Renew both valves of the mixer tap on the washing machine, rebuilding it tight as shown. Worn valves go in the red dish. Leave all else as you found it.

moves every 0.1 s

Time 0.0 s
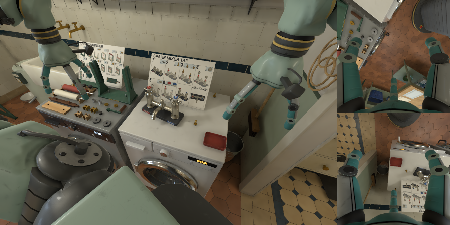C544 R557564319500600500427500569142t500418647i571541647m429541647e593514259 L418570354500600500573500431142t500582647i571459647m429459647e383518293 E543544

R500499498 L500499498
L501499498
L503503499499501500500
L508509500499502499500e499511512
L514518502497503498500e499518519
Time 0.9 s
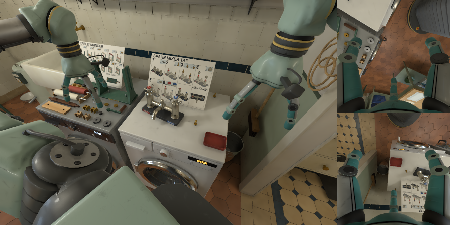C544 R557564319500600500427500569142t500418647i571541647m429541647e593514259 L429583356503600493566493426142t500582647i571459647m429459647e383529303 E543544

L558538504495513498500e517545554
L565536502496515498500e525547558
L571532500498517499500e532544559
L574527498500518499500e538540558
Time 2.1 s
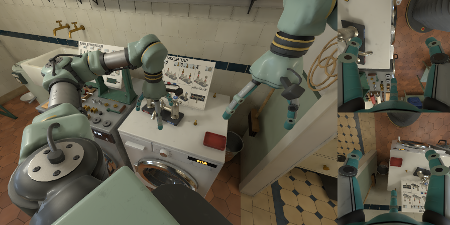C544 R557564319500600500427500569142t500418647i571541647m429541647e593514258 L487600353500600497523497403142t500582647i571459647m429459647e419556348 E543544

L519497493
hold
hold
hold
L500499498500501500500
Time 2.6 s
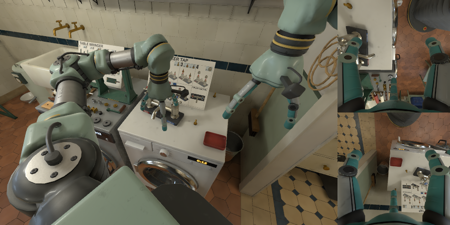C544 R557564319500600500427500569142t500418647i571541647m429541647e593513258 L492599352500600500519500402142t500582647i571459647m429459647e424555350 E543544

hold
hold
B501502502
B502507507
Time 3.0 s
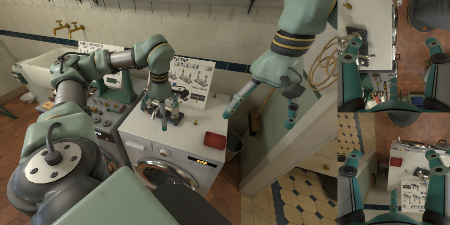C544 R557564319500600500427500569142t500418647i571541647m429541647e592513259 L492599352500600500518500402142t500582647i571459647m429459647e424555350 E543544

B505516516
L498499501 B508526525
B511536534
B513544542
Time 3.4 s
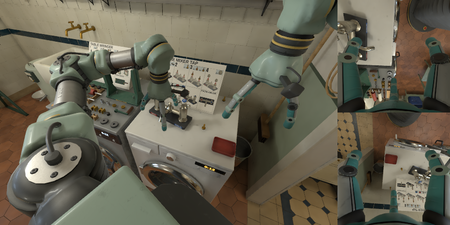C544 R556564320499600500427499569142t500418647i571541647m429541647e591513261 L492599353499600500518500402142t500582647i571459647m429459647e423555352 E543544

B515551549
B516556554
B517559557
B517561559
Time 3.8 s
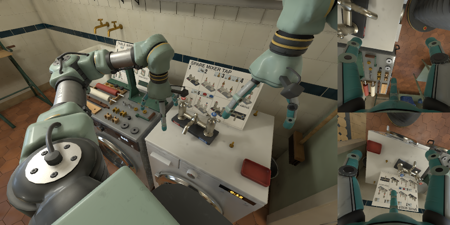C544 R556564319500600500427500569142t500418647i571541647m429541647e592513258 L492599352500600500518500402142t500582647i571459647m429459647e423555350 E543544

B517562559
B517561558
B516557555
B515552551
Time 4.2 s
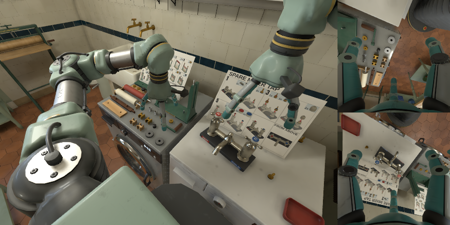C544 R557564318500600499427500569142t500418647i571541647m429541647e593513257 L492599351500600500518500402142t500582647i571459647m429459647e424555349 E543544

B513546545
B512539537
B509531529
B507521520
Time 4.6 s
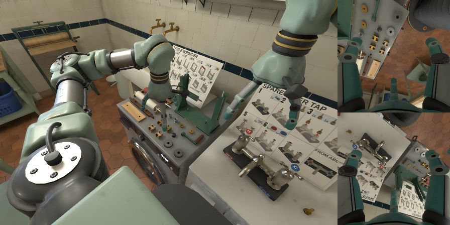C544 R557564318500600499427500569142t500418647i571541647m429541647e593513258 L493599351500600500518500402142t500582647i571459647m429459647e423555350 E543544

B504511511
hold
hold
hold
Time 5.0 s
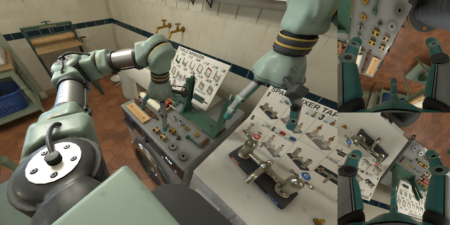C544 R557564318500600500427500569142t500418647i571541647m429541647e594513257 L493599351500600500518500402142t500582647i571459647m429459647e425555350 E543544

hold
hold
hold
hold
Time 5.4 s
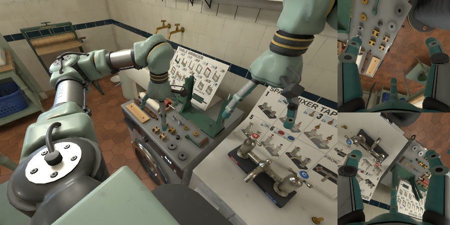C544 R556564319500600500427500569142t500418647i571541647m429541647e592513259 L492599352500600500518500402142t500582647i571459647m429459647e424555350 E543544

hold
hold
hold
hold
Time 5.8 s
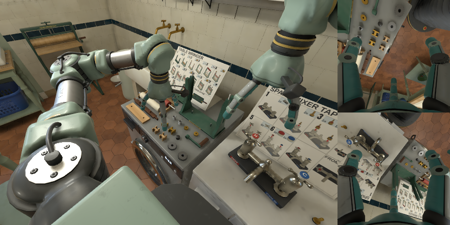C544 R557564319500600500427500569142t500418647i571541647m429541647e593513258 L492599352500600500518500402142t500582647i571459647m429459647e424555350 E543544

hold
hold
E491501
E469502
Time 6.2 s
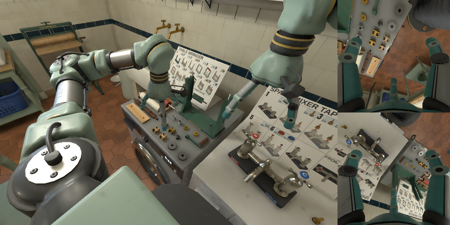C544 R556564319500600500427500568142t500418647i571541647m429541647e593513259 L492599352500600500519500402142t500582647i571459647m429459647e424555350 E543544

E437505
E402507
E373509
E353511
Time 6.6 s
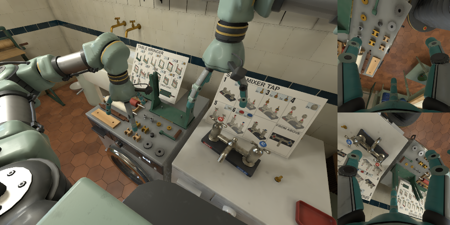C546 R525563332500600500409500542142t500418647i571541647m429541647e578513287 L453599343500600500549500413142t500582647i571459647m429459647e389555320 E525545

E347511
E353511
E373509
E403507
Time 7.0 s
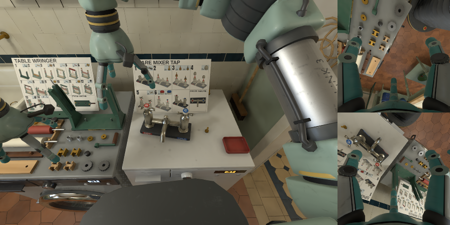C548 R461562329500600500402500483142t500418647i571541647m429541647e531512321 L396598297500600500590500456142t500582647i571459647m429459647e357554241 E490548

E440505
hold
hold
hold
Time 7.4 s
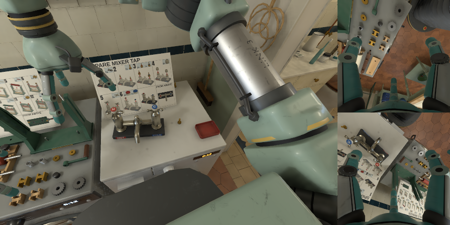C549 R442562319500600500407500463142t500418647i571541647m429541647e512511326 L385597275500600500597500475142t500582647i571459647m429459647e358553212 E478549

hold
hold
hold
R510505506500501500500t500504500i497498500m503498500 L516499510500504500500t500496500i496502500m504502500
R517512513500503500500t500512500i490494500m510494500 L530499522500508500500t500488500i489506500m511506500
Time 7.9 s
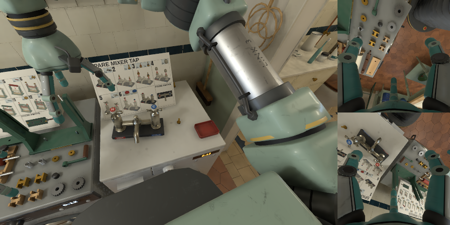C549 R442562319500600500407500463142t500419647i570540647m430540647e512512326 L385597274500600500597500475142t500581647i570460647m430460647e358554212 E478549

R526521522500504500500i490494500m510494500 L544500536500512500500t500488500i490506500m510506500
R532526528500505500500t500509499i491495499m509495499 L551500545500514500500t500490500i491506500m509506500
R535529531500506500500t500506500i491495500m509495500 L552501550500515500500t500494500i491506500m509506500
R536529530500506500500t500506500i490494500m510495500 L552501552500516500500t500495500i490506500m510505500
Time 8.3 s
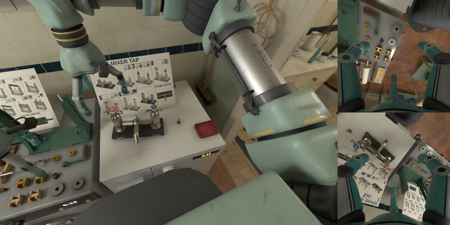C549 R452571328500600500405500468114t500433647i556532647m444532647e520517332 L401598289500600499592500460113t500566647i555469647m445469647e360555232 E478549

R535530529500506500500t500506500i490494500m510494500 L549501553501516500500t500495500i490505500m510505500
R535530529500506500500t500507500i490494500m510494500 L548501554501516500500t500494500i490505500m510505500
R534530529500506500500t500507500i490494500m510494500e521516512 L545502556501516500500t500492500i490505500m510506500e533501568
R535530530500506500500t500508500i490494500m510494500e532523514 L544502558501516500500t500492500i490506500m510506500e537501565
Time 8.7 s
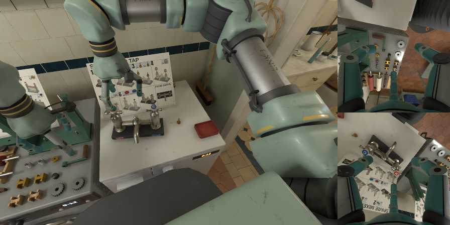C549 R462581338501600499403500475089t500442647i543525647m457525647e531523338 L416599307500600499583500444089t500558647i543475647m457475647e368554255 E478549

R535531530501506500500t500508500i490494500m510494500 L541503561501516500500t500491500i490506500m510506500
R535532530501506501500t500509500i490494500m510494500 L540504562501516500500t500492500i490506500m510506500
R534533529501506500500t500509500i489494500m511494500 L537505563501516500500t500492500i489506500m511506500
R533533528500506500500t500511500i489494500m511494500 L535506563501516500500t500489500i489506500m511506500
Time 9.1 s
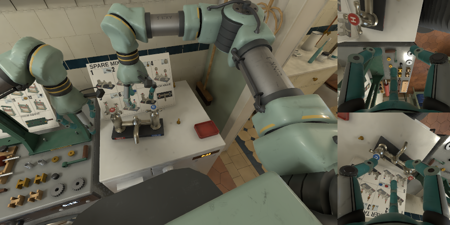C549 R473592347500600500402500481063t500453647i531518647m469518647e542531341 L428601327500600499571499430064t500547647i531482647m469482647e381554273 E478549

R532533527500506500500t500512500i495497500m505497500 L531506564501516500500t500488500i495503500m505503500
R530533525500506500500t500512500i496498500m504497500 L528508563501515500500t500488500i496503500m504503500e553498544
R525532521500505500500t500512500 L522512557501514500500t500491500i499501500m501501500e552503538
R519528515500504500500t500509498i485492495m515492495 L517514547501512500500t500490497i485509494m515509494
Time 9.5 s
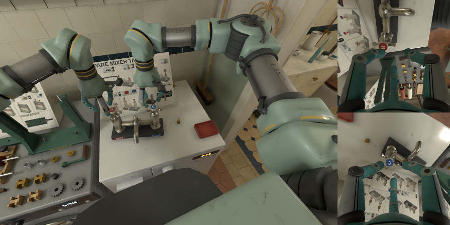C549 R481603355500600499401500487044t500469647i525515647m475514647e550538343 L437604347500600499559499419046t500533647i526485647m474485647e396552287 E478549

R511518508t500503500i499499500m501500500 L509511529t500496500i499501500m501501500
Rt500501500 Lt500490497i490506496m510506496
L500501502t500500501i506496502m494496502
R499499498501500500500 Lt500501501
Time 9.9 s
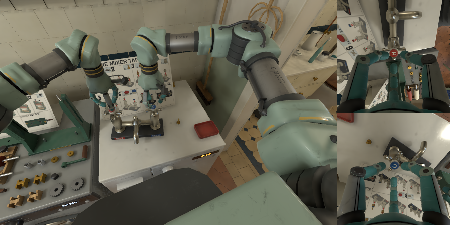C549 R483606357500600499401500489041t500471646i524514647m476514647e553541343 L439606352500600499555499416033t500527646i520488645m480488645e403553291 E478549

Ri501501500 L499499498501500500500
hold
L500499499
hold
